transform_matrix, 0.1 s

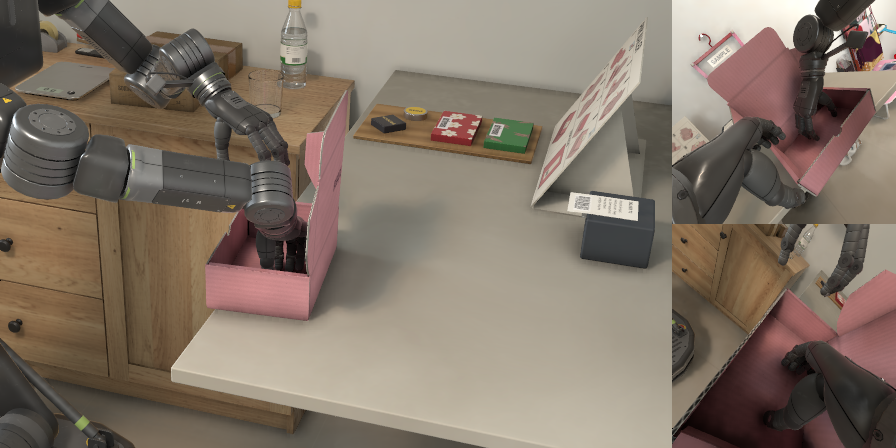R 540 -22 857, 1 1 -100, -9 100 1, 72, tips 16 2 124, 21 89 125, 4 89 125, -12 90 122, -27 91 109. L 449 99 964, 22 -12 -97, -92 30 -24, 80, tips 15 1 124, 21 -94 125, 4 -94 125, -13 -94 122, -27 -92 108. Base. Camera 997 -1363 1680, -23 86 -46, 96 28 4
right matrix: -0.996 -0.090 0.012 0.540 -0.089 0.996 0.008 -0.022 -0.013 0.007 -1.000 0.857; gripper: 0.072; thumb: 0.016 0.002 0.124; index: 0.021 0.089 0.125; middle: 0.004 0.089 0.125; ring: -0.012 0.090 0.122; little: -0.027 0.091 0.109
left matrix: -0.323 -0.921 0.217 0.449 -0.946 0.304 -0.116 0.099 0.041 -0.242 -0.969 0.964; gripper: 0.080; thumb: 0.015 0.001 0.124; index: 0.021 -0.094 0.125; middle: 0.004 -0.094 0.125; ring: -0.013 -0.094 0.122; little: -0.027 -0.092 0.108
base: 0.000 0.000 0.000

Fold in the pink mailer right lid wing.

right matrix: -0.996 -0.086 0.004 0.538 -0.086 0.996 -0.006 -0.028 -0.003 -0.006 -1.000 0.845; gripper: 0.074; thumb: 0.018 -0.001 0.124; index: 0.021 0.091 0.126; middle: 0.004 0.090 0.127; ring: -0.012 0.092 0.122; little: -0.027 0.093 0.108
left matrix: -0.323 -0.922 0.215 0.450 -0.946 0.304 -0.116 0.099 0.041 -0.241 -0.970 0.963; index: 0.021 -0.095 0.125; ring: -0.013 -0.095 0.122; little: -0.028 -0.095 0.107
